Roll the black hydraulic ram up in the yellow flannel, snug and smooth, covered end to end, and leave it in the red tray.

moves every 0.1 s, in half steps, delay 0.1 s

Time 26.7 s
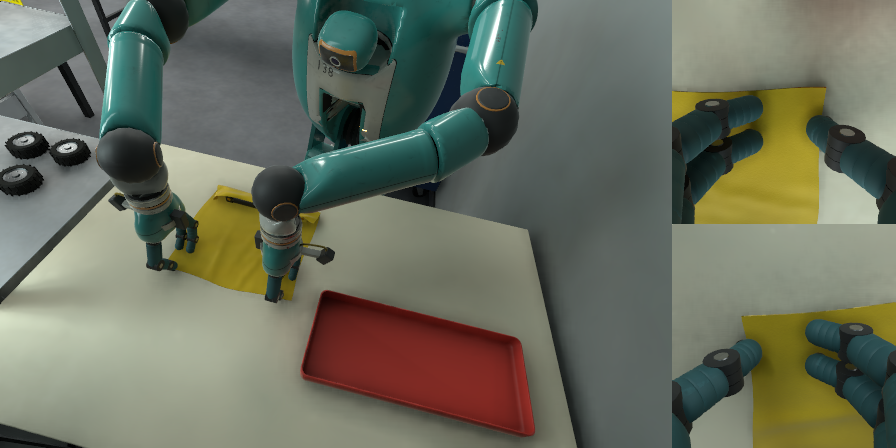C551 R442634335500600500524500597026t500478645i512521646m488520646e431558407 L492635323500600500476500403026t500522645i512479646m488480646e559560350

Rt500505500m500496500 Lt500495500
Rt500505500i500496500m500496500 Lt500496500i500504500m500504500
Rt500505500m500496500 Lt500496501i500503501m500504501
Rt500505500i500496500m500496500 Lt500496501i500503501
Rt500505500m500496500 Lt500496500i500504500m500504500
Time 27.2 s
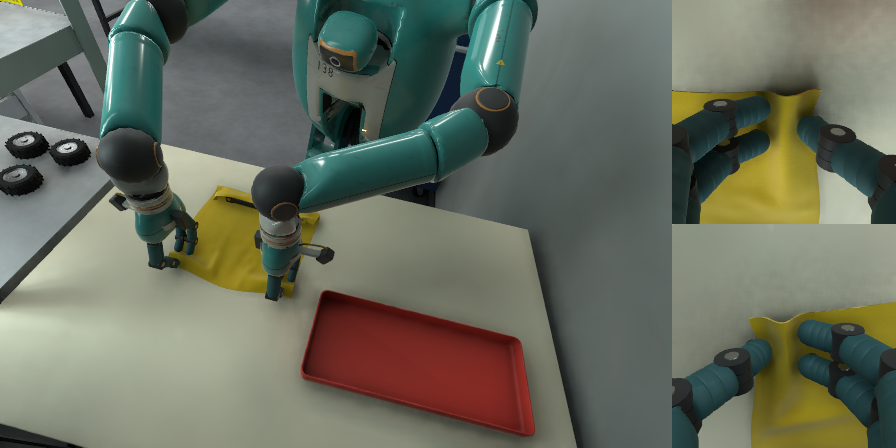C551 R442634335500600500524500597014t500485645i512516646m488515646e431558407 L492635324500600500476500403015t500516645i512484646m488484646e559560350

Rt500504500i500497500m500496500 Lt500495500i500505500m500505500
Rt500504500i500497500m500496500 Lt500495500i500505500m500505500
Rt500504501i500497501m500496501 Lt500495500m500505500
Rt500504501i500497501m500496501 Lt500495500i500504500m500505500
Rt500505500i500496500m500496500 Lt500495500i500504500m500505500
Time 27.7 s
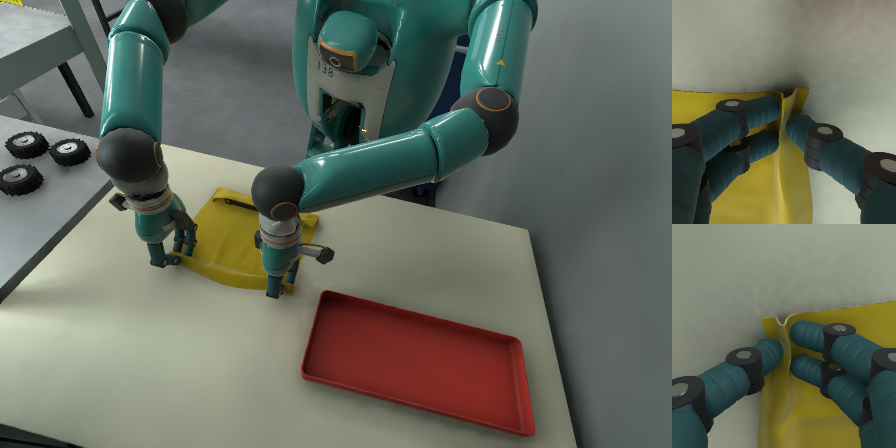C551 R442634335500600500524500597003t500491645i512511646m488511646e431558407 L492635323500600500476500403001t500509645i512490646m488490647e559560350

Rt500506500i500495500m500494500 Lt500496500i500504500m500505500
Ri500495500 Lt500495500i500504500m500505500
Ri500495500m500494499 Lt500500499i500505500m500506500
Rt500502499i500494500m500498499 L501508498500500500500t500500499i500506499m500501499
Ri500493499 Li500507499m500501499
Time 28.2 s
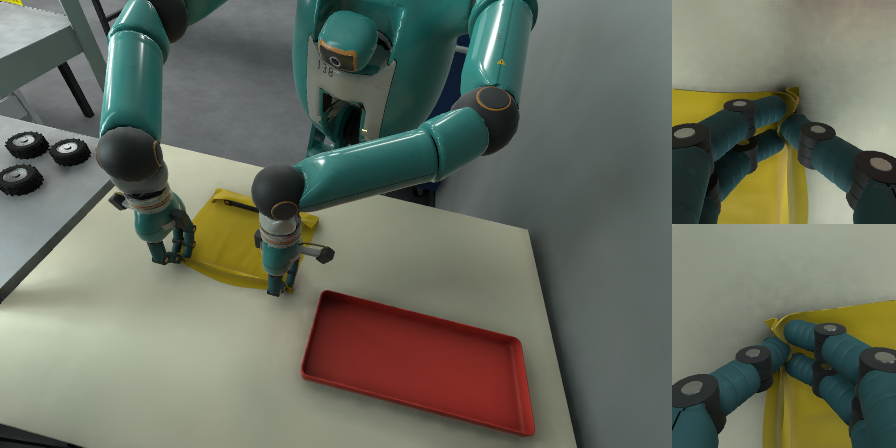C551 R442634335500600500524500597000t500495647i512508648m488507648e431558407 L492635324500600500476500403000t500508646i512494647m488494648e559560350

Rt500506497i500496498m500495498 Lt500494498i500503499m500504498
Rt500512495i500493497m500492497 Lt500489496i500505497m500508497
Rt500516492i500490495m500488495 Lt500484493i500509495m500512495
R497504500t500517491i500488494m500487494 L501504498i500510495
R499494504 L503494503t500485493
R499480507t500516492 L505482507
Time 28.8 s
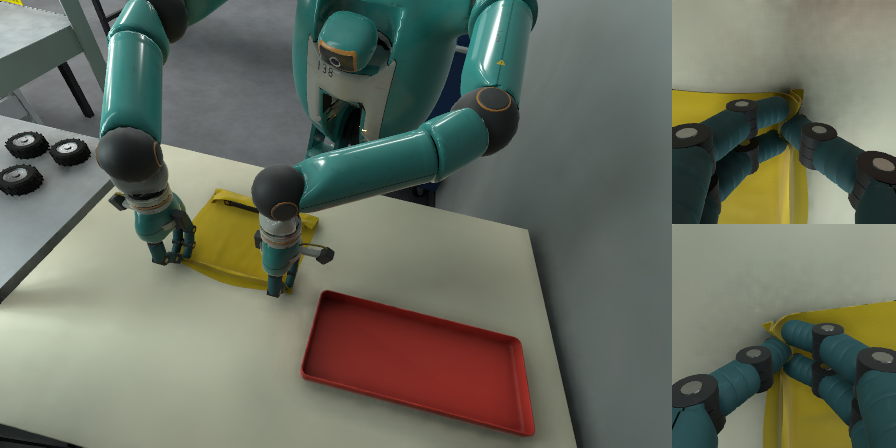C551 R442634335500600500524500597000t500495647i512507647m488507647e431558407 L492635323500600500476500403000t500507646i512495647m488495647e559560350

R501464511i500489495e477472509 L504466511
R503462515 L505462515
R502478513 L504478511
L503494503
hold
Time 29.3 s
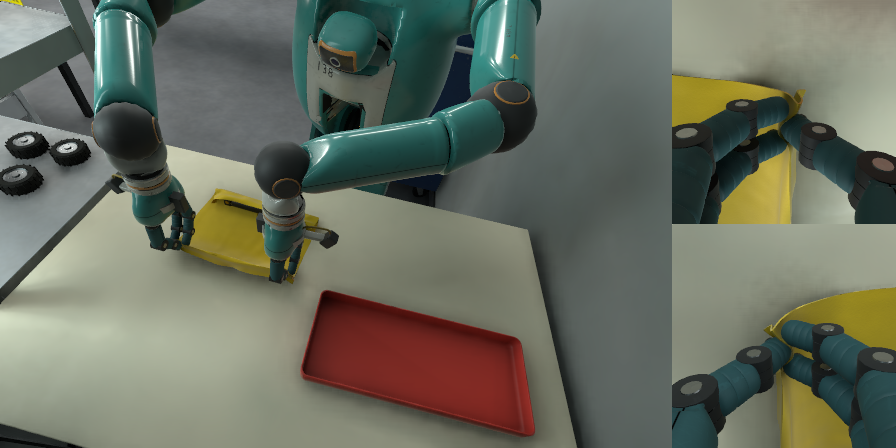C551 R442627338500600499524501597000t500496646i512507647m488507647e426552410 L493628326500600500476500403000t500507646i512495647m488495647e563556348

hold
hold
R509478536 L510480535
R517456570 L518458568
R519450585 L521450583
